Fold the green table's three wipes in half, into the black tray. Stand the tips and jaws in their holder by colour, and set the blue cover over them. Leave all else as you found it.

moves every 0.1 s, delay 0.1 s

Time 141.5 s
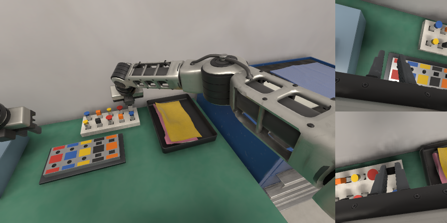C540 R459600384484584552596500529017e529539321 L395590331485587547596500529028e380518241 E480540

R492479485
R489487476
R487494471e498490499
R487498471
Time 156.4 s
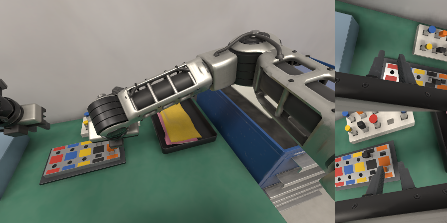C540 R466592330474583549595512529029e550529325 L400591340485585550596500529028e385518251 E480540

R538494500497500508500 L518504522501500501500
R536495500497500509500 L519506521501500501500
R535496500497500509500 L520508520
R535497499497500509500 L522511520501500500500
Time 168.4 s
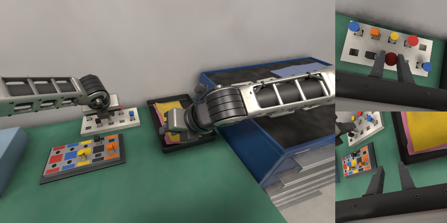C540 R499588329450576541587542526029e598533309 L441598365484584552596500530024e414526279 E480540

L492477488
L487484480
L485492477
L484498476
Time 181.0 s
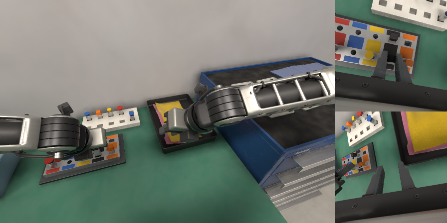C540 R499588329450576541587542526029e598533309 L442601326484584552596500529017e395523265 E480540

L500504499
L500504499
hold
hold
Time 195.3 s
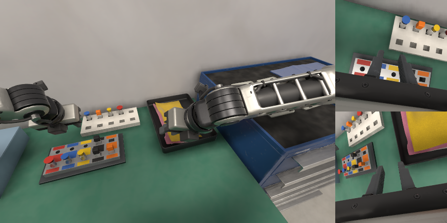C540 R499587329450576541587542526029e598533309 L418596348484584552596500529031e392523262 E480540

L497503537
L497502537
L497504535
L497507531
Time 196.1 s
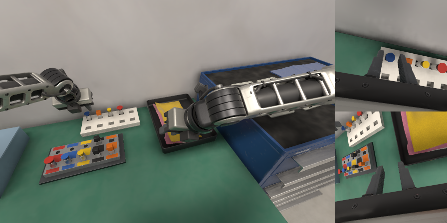C540 R499588329450576541587542526029e598533309 L416599371484584552596500529031e407532275 E480540

hold
hold
L499503500
L499507500
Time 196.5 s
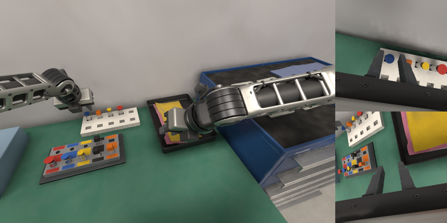C540 R499588329450576541587542526029e598533309 L416600371484584552596500529031e408533276 E480540

L500512500
L500513500
L500512500
L500509500
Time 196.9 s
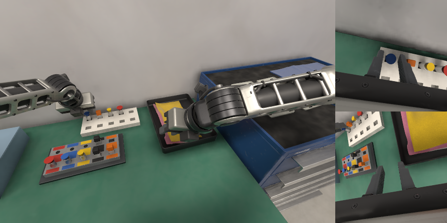C540 R499588329450576541587542526029e598533309 L416605371484584552596500529031e409536276 E480540

hold
L500501500
hold
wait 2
L500500500500500500469
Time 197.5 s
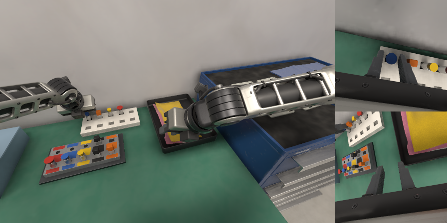C540 R499588329450576541587542526029e598533309 L416607371484584552596500529031e409537276 E480540

hold
hold
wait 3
L500496500
L500490500
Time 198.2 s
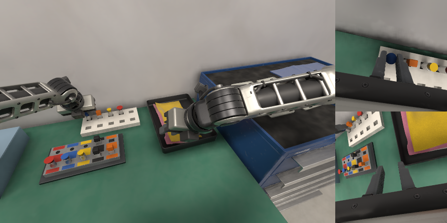C540 R499588329450576541587542526029e598533309 L416606371484584552596500529020e409536276 E480540

L500483498
L501479494
L500482484
L500489474
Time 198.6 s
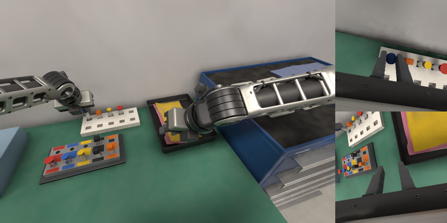C540 R499588329450576541587542526029e598533309 L416599369484584552596500529020e404531273 E480540

L500495467e477483481
L500498465e479485481
L500500464e479487478
L500501463
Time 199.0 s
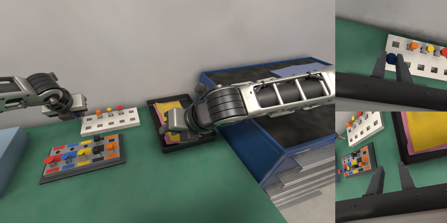C540 R499588329450576541587542526029e598533309 L417597357484584552596500529020e397525267 E480540

L501501463
L501501465
L500504469
L500507474
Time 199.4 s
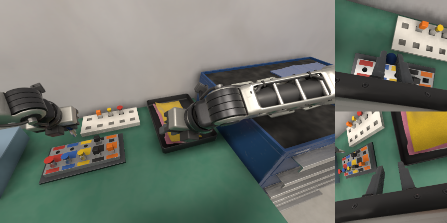C540 R499587329450576541587542526029e598533309 L417597339484584552596500529020e387522255 E480540

L500507482
L500505489
L500503495
hold
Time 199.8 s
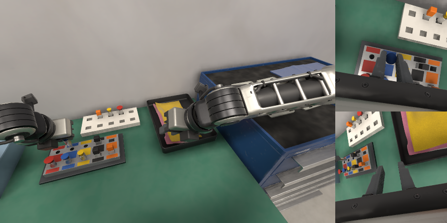C540 R499587329450576541587542526029e598533309 L417599332484584552596500529020e385523252 E480540

hold
hold
L501501501
L501502501
L500503500
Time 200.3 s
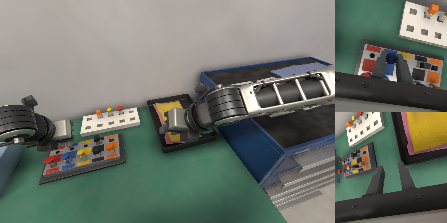C540 R499587329450576541587542526029e598533309 L417600332484584552596500529020e385524252 E480540

L500503500
L500504500
L500504500e502500503
L500504500e501498501
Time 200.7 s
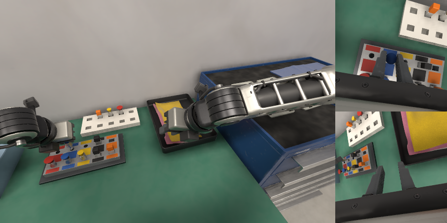C540 R499588329450576541587542526029e598533309 L417602332484584552596500529020e385524253 E480540

L500503500
hold
hold
hold
L500502500
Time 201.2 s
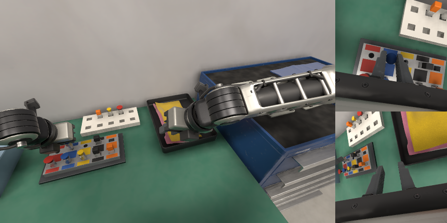C540 R499587329450576541587542526029e598533309 L417602332484584552596500529020e385524253 E480540

L500504500
L500505500
L500505500
L500505500
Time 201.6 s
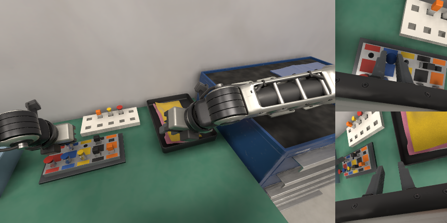C540 R499587329450576541587542526029e598533309 L417604332484584552596500529020e386525254 E480540

L500504500
L500502500
hold
hold
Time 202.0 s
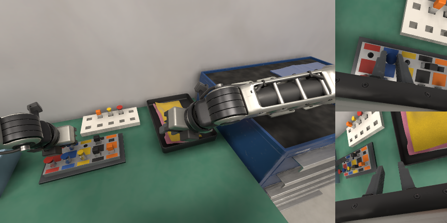C540 R499587329450576541587542526029e598533309 L417605332484584552596500529020e386526254 E480540

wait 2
L500500500500500500510
hold
L500499500
hold
L500497500
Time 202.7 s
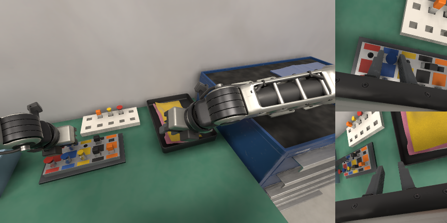C540 R499587329450576541587542526029e598533309 L417605332484584552596500529030e386526254 E480540

L500493500
L500487500
L501482501
L503482511
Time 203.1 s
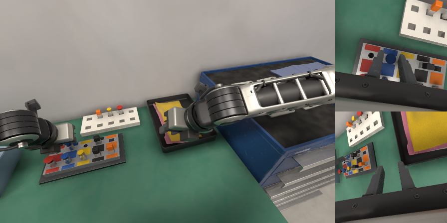C540 R499587329450576541587542526029e598533309 L417601332484584552596500529030e385523253 E480540

L506485528e514492518
L509491538e520494525
L510495540
L509499538
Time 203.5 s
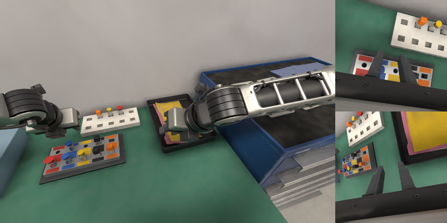C540 R499587329450576541587542526029e598533309 L420596345484584552596500529030e393522262 E480540

L509501538
L509502538
L510502537
L508504534
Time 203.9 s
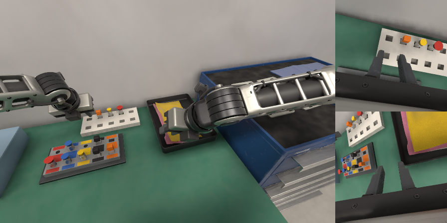C540 R499587329451576541587542526029e598533309 L424596361484584551596500529030e404527273 E480540

L507507530
L505508523
L503506515
L501503508
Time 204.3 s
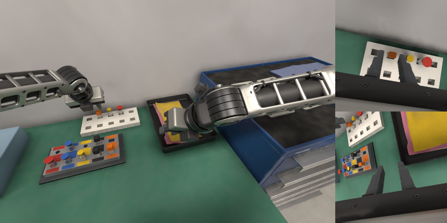C540 R499587329450576541587542526029e598533309 L427599373484584551596500529030e414533279 E480540

hold
hold
hold
L500500500
L500502500
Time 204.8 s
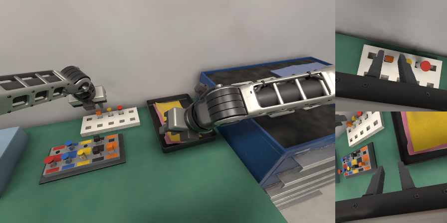C540 R499587329450576541587542526029e598533309 L427599374484584552596500529030e415533280 E480540

L500506500
L500510500
L500512500
L500512500
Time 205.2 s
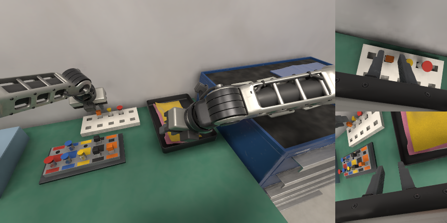C540 R499587329450576541587542526029e598533309 L427602375484584552596500529030e416535280 E480540

L500511500
L500507500
hold
hold
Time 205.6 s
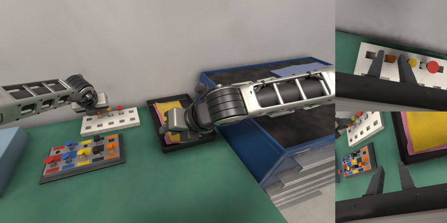C540 R499587329450576541587542526029e598533309 L427606375484584552596500529030e416538280 E480540

hold
L500500500500500500470
hold
hold
hold
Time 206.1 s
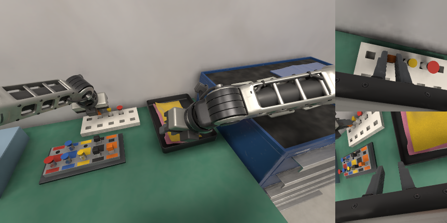C540 R499587329450576541587542526029e598533309 L427606375484584552596500529017e416538280 E480540

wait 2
L500496500
L500491500
L501483498
L503479495
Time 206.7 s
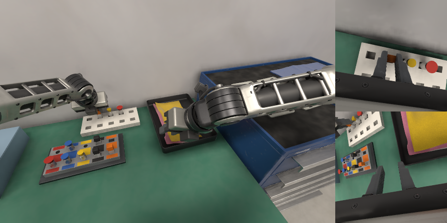C540 R499587329450576541587542526029e598533309 L427605374484584552596500529017e416536280 E480540

L508482487
L515489478e487479492
L517495473
L519498471
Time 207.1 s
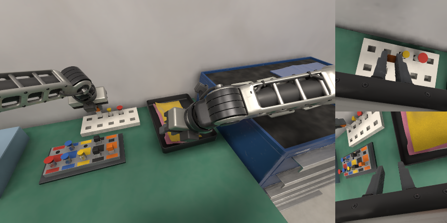C540 R499588329450576541587542526029e598533309 L431598369484584552596500529017e411529278 E480540

L520500470
L520500469
L520500469
L519501470
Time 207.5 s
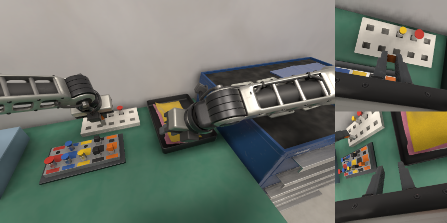C540 R499588329450576541587542526029e598533309 L440597354484584552596500529017e406523274 E480540

L517504474e499494498
L514507479
L510507486
L506505491
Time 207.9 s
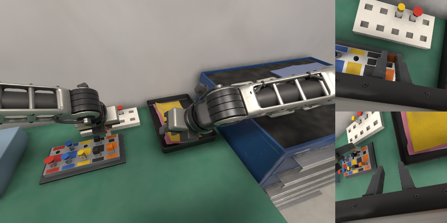C540 R499588329450576541587542526029e598533309 L447598344484584552596500529017e406521273 E480540

L503503496
hold
L500500500
hold
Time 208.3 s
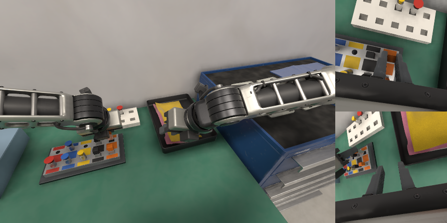C540 R499588329450576541587542526029e598533309 L449600342484584552596500529017e406522273 E480540

hold
L500501500
L500502500
L500503500
L500504500
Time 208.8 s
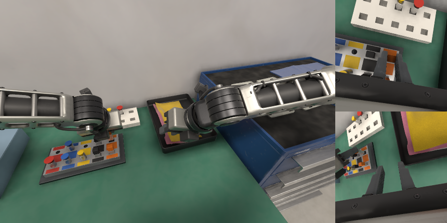C540 R499588329450576541587542526029e598533309 L449600342484584552596500529017e406522274 E480540

L500504500
L500504500
L500504500
L500504500
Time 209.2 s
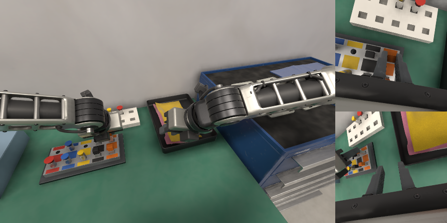C540 R499588329450576541587542526029e598533309 L448602342484584552596500529017e406524274 E480540

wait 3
L500501500
L500500500
hold
L501500501
hold
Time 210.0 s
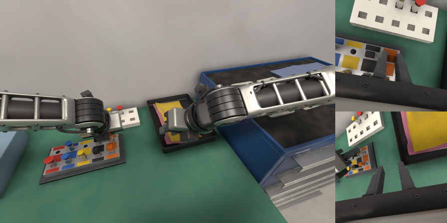C540 R499588329450576541587542526029e598533309 L448602342484584552596500529017e406524274 E480540

hold
L500501500
L500503499
hold
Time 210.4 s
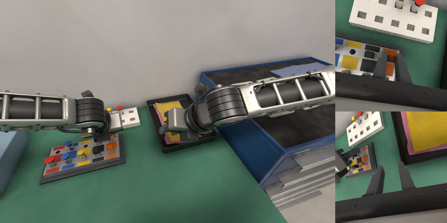C540 R499588329450576541587542526029e598533309 L449603342484584552596500529017e406524274 E480540

hold
hold
L500502500
L500504500
L500505500
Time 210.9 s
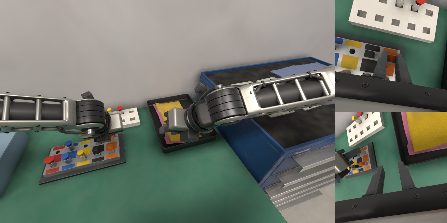C540 R499588329450576541587542526029e598533309 L449603342484584552596500529017e406525274 E480540

L500505501
L500505501
L500504500
hold
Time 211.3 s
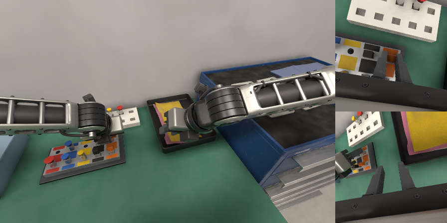C540 R499588329450576541587542526029e598533309 L449605342484584552596500529017e407526274 E480540

hold
hold
L500500500500500500505
hold
L500500500500500500511
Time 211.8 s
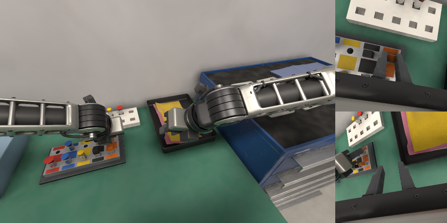C540 R499588329450576541587542526029e598533309 L449606342484584552596500529017e407526275 E480540

hold
L500499500
hold
L500497500
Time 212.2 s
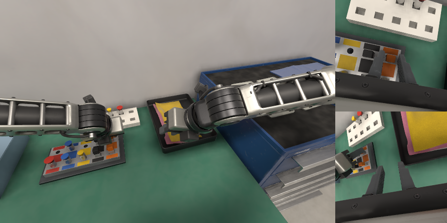C540 R499588329450576541587542526029e598533309 L449606342484584552596500529028e407526275 E480540

L500492500
L500486501e501489499
L499481503
L496482513
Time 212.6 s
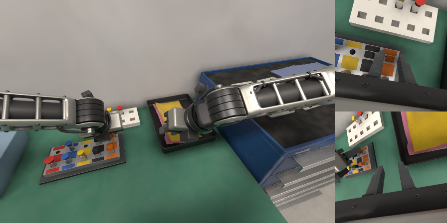C540 R499588329450576541587542526029e598533309 L449601342484584552596500529028e406524274 E480540

L491485530
L488491540
L487497541
L487501539
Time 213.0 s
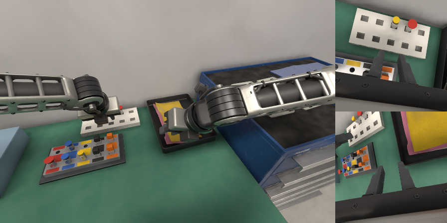C540 R499588329450576541587542526029e598533309 L444596355484584552596500529028e409522275 E480540

L488502539
L489504537
L490507532
L492508524
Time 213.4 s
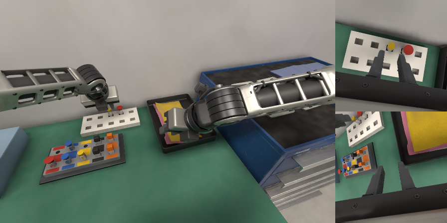C540 R499588329450576541587542526029e598533309 L439597373484584551596500529028e419532282 E480540

L495507515
L498505508
hold
L500501501
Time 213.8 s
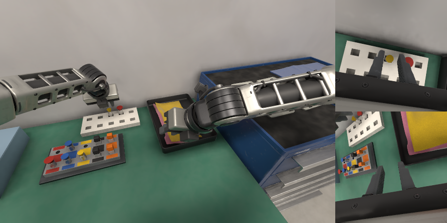C540 R499588329450576541587542526029e598533309 L438600378484584552596500529028e424535283 E480540

hold
hold
L500503500
L500506500
L500509500
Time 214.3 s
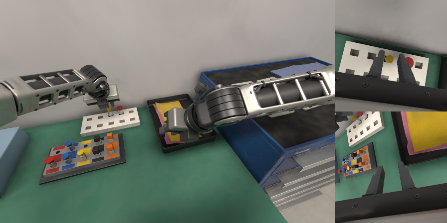C540 R499588329450576541587542526029e598533309 L438601378484584552596500529028e424536283 E480540

L500512500
L499514500
L499514500
L500510500
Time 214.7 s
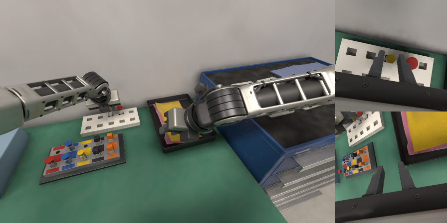C540 R499588329450576541587542526029e598533309 L437607378484584552596500529028e425540283 E480540

L501507499
hold
L500501500
hold
